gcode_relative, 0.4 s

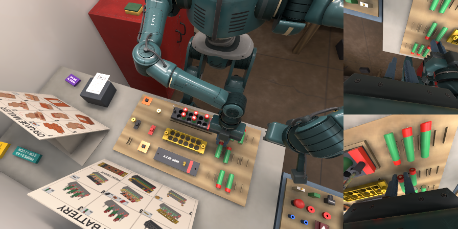R 443 136 46, 26 3 -96, 3 100 4, 17. L 424 277 182, -29 0 -96, -1 -100 0, 23. Base. Camera 663 96 701, -37 -26 -89, -38 92 -11

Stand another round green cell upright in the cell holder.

T1 G91 G1 X-14.3 Y-28.8 Z47.3 A18.0 B22.8 C-9.3 S0.0
